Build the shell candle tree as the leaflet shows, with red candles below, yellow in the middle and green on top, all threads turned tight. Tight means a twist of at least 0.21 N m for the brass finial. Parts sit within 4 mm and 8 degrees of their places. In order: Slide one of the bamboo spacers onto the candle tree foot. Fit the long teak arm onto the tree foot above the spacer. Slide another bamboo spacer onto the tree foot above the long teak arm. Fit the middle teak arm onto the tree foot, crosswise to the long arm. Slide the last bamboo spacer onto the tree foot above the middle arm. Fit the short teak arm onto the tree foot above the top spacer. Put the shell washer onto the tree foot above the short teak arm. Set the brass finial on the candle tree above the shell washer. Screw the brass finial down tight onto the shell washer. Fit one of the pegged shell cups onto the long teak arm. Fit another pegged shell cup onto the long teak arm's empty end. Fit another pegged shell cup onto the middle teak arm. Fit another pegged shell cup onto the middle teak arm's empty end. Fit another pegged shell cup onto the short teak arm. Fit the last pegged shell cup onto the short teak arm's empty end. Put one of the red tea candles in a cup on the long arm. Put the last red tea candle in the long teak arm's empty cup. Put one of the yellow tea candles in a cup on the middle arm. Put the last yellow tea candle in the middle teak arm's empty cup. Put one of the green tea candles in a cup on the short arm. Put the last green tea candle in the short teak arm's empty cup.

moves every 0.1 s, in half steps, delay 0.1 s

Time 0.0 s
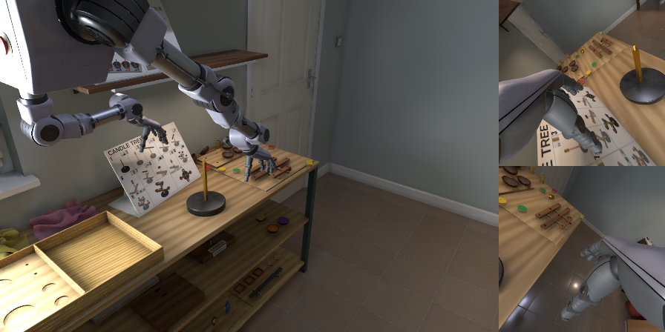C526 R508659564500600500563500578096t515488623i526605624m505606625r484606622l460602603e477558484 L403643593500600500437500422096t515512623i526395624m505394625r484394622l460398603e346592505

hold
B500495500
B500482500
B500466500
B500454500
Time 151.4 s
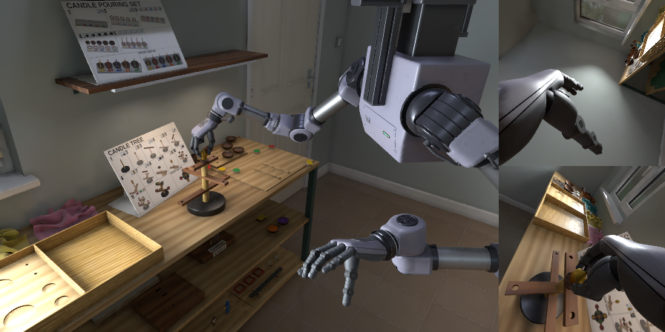C526 R455647584501600501407501462023t514527624i522566626m505565625r489540559l473539553e553622586 L541633389447561441578562495096t515512623i526395624m505394625r484394622l460398603e664613397

R498500500500598500500
R498500500500598498500t503512497r500501498l500501499
R498500500502598498500
R500500500502598498500
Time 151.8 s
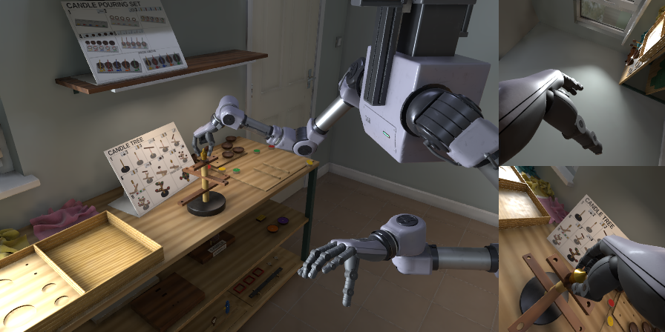C526 R455647584500600499405500532023t514527624i522566626m505564625r488542557l472539552e553630572 L541633389447561441578562495096t515512623i526395624m505394625r484394622l460398603e664613397

R500500500502598498500
R498500500502598498500
R498500500502594498500
R498498500502574498500
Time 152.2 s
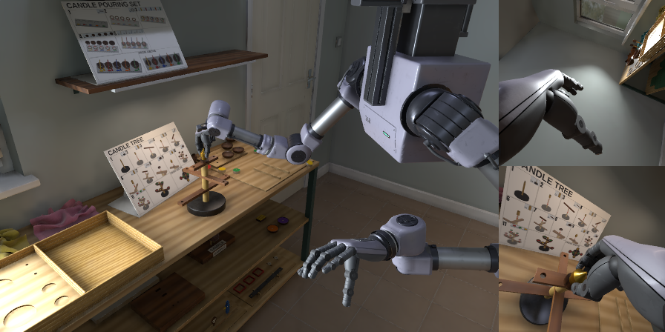C526 R455647584500600500450500587023t515526624i522565626m505564625r488542556l472540551e543629555 L541633389447561441578563495096t515512623i526395624m505394625r484394622l460398603e664613397

R498498500502550498500
R498498500500524498500
hold
hold
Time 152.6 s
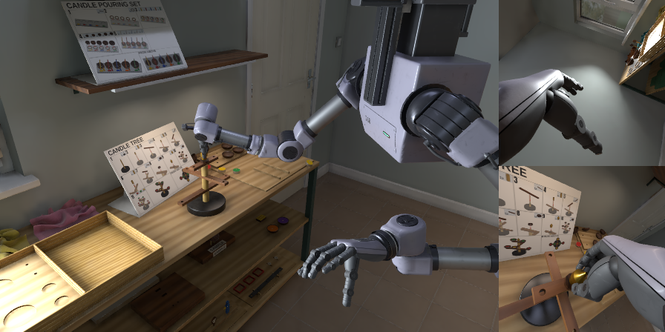C526 R455647584500600501487499599023t514526624i522565626m505564625r488542556l472540551e536623549 L541633388447561441578563495096t515512623i526395624m505394625r484394622l460398603e664613397

Rt502509498i500495499m500498499r500501500
Rt501503500i500498500m500499500r500501500
R498500500500498500500t500499500i500501500m500501500r500499500
R500500500500496500500r500499500
R500500500500494500500t500499500i500501500m500501500
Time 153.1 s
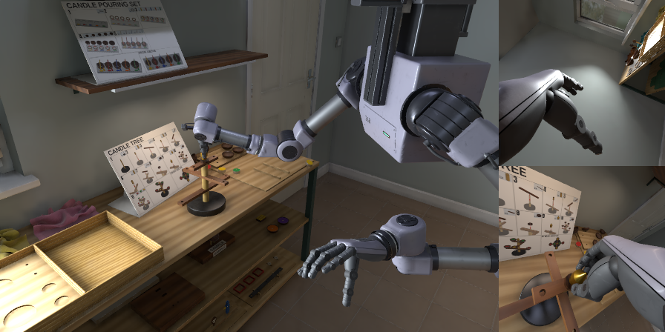C526 R455647584500600501487499599026t514525625i522566626m505565625r488542556l472540551e536623549 L541633389447561441578563495096t515512623i526395624m505394625r484394622l460398603e664613397

R500500500500490500500i500501500m500501500
R500500500500480498500t500497500i500503500m500503500
R500500500500464498500t501494500i501507500m500507500r500499503l500499502
R500500500498438500500i501507500m500508500r500499505l500499504
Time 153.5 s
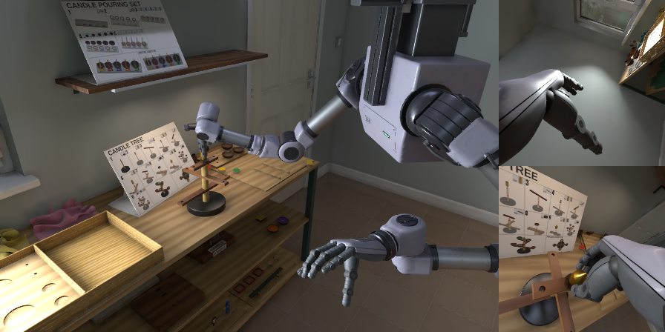C526 R455647584501600501475499597030t514523625i522568626m505567625r488542556l472540551e537625550 L541633389447561441578563495096t515512623i526395624m505394625r484394622l460398603e664613397

R502502500498414500500t501497500r500500507l501498505
R502500502500402500500r500499506l500499505
R500500502500400500500r500499505l500499504
R500500500498398502500
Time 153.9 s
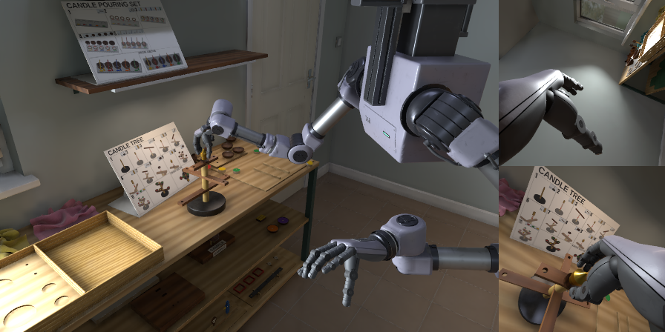C526 R455647584501600501423500564041t515519625i523575626m505574626r489540563l473538557e547630559 L541633389447561441578562495096t515512623i526395624m505394625r484394622l460398603e664613397

R500500500498396502500t500501500r500500502
R502498500498398500500
R500498500498398500500
R500498500496398499500
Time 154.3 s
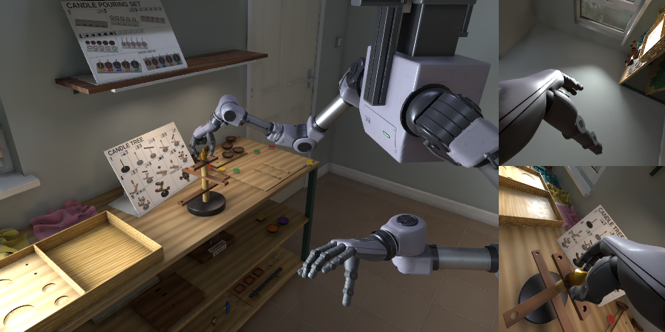C526 R455647584501600502400501493040t515519625i523575626m505575626r489540566l473538559e554627578 L541633389447561441578563495096t515512623i526395624m505394625r484394622l460398603e664613397

R500498502496400499500
R500498502496400499500
R500498502496404499500
R498498500498424500500
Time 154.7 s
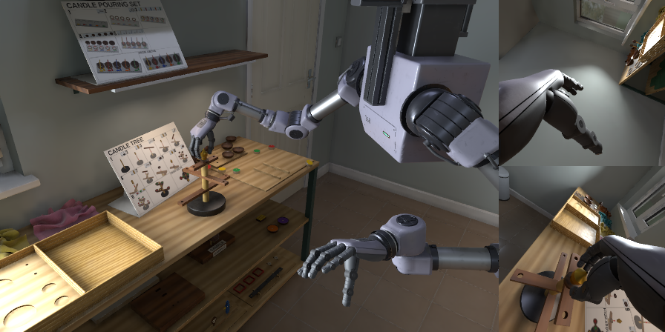C526 R455647584501600501431501427040t515519625i523575626m505575626r489540566l473538559e548617587 L541633389447561441578563495096t515512623i526395624m505394625r484394622l460398603e664613397

R498498498498450500500
R500500498498474500500
hold
hold
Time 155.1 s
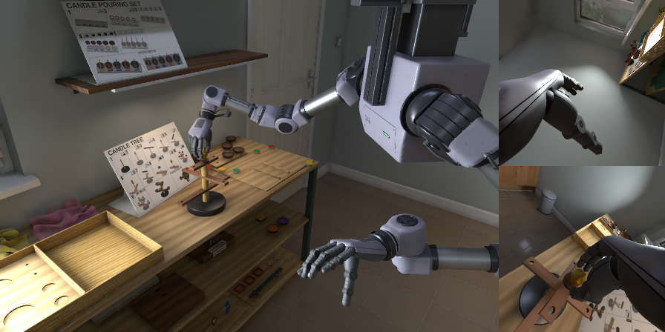C526 R455647584500600500458500409040t515519625i523575626m505575626r489540566l473538559e538610584 L541633389447561441578563495096t515512623i526395624m505394625r484394622l460398603e664613397

hold
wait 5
Rt500504500i499494500m500496500
Rt500508500i499491500m500493500
R500498502500502500500t500510500m500490500
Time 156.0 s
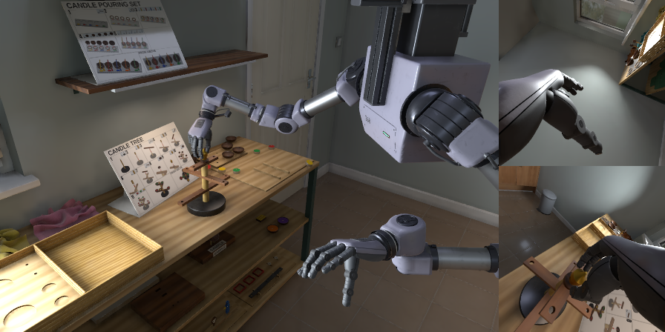C526 R455647584500600500458500409036t515521625i523572626m505573626r489540566l473538559e538610584 L541633389447561441578563495096t515512623i526395624m505394625r484394622l460398603e664613397

Rt500505500i499493500m500494500
R500500500500502500500t500499499i500497499m500494499
R498500500500502500500t500504499i500494498m500499499
R500500500500506500500t501509498i499493498m500498499r500500498l500500499
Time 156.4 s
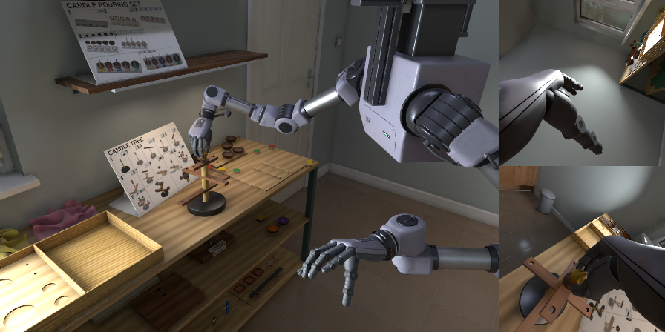C526 R455647584500600500457500410026t515525625i522566626m505565625r489540566l473538559e538610584 L541633389447561441578563495096t515512623i526395624m505394625r484394622l460398603e664613397

R500500502502510500500t501515497i499492498m500497499r500500497l500500497
R500500502502520500500i499493498m500496498
R500500500500536500500t501512497i499492498m500495498r500500497
R500500500500562500500i499491498r500500497l500500498
